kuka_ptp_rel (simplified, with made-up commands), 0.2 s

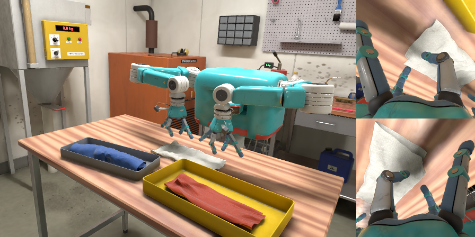R joints 91 43 -75 110 95 -87 -87, 398 -95 70, 0 0 -100, -99 13 0, 36, tips 0 -25 123, 93 0 112, 0 25 123, -91 0 113. L joints 90 49 -76 108 -84 86 69, 425 136 70, 0 0 -100, 99 -14 0, 35, tips 0 25 123, 96 0 109, 0 -24 123, -95 0 110. Torso joints 381. Base. Camera 1237 571 450, -75 -59 -28, -63 78 4

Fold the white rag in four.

R: PTP_REL {A1 -1.74, A2 -0.89, A3 -1.25, A4 -0.32, A5 -2.34, A6 1.29, A7 0.08}
R: GRIP(36.1)
L: PTP_REL {A1 -1.83, A2 -0.21, A3 -1.12, A4 0.54, A5 -2.18, A6 -1.51, A7 0.27}
L: GRIP(35.8)
